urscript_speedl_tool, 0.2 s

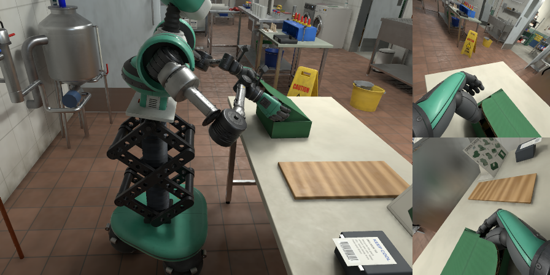R 356 492 1130, 78 46 43, 36 24 -90, 0, tips 15 39 124, 19 52 125, 4 55 125, -13 55 122, -27 51 109. L 284 462 1372, 77 59 -25, -23 -12 -97, 43, tips 15 -18 124, 22 -76 125, 4 -76 125, -12 -76 121, -27 -78 109. Base. Camera 1402, 2 49 87, 100 -3 0

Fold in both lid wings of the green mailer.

speedl(in_tool([0.000, 0.000, 0.000, 0.00, 0.00, 0.00]), a=5) # right
rq_move(255) # right
set_thumb([0.000, 0.000, 0.000]) # right
set_index([0.000, 0.000, 0.000]) # right
set_middle([0.000, 0.000, 0.000]) # right
set_ring([0.000, 0.000, 0.000]) # right
set_little([0.000, 0.000, 0.000]) # right
speedl(in_tool([0.030, -0.038, -0.019, 0.10, -0.72, 0.68]), a=5) # left
rq_move(135) # left
set_thumb([0.000, 0.000, 0.000]) # left
set_index([0.000, 0.000, 0.000]) # left
set_middle([0.000, 0.000, 0.000]) # left
set_ring([0.000, 0.000, 0.000]) # left
set_little([0.000, 0.000, 0.000]) # left
set_base([0.000, 0.000, 0.00])
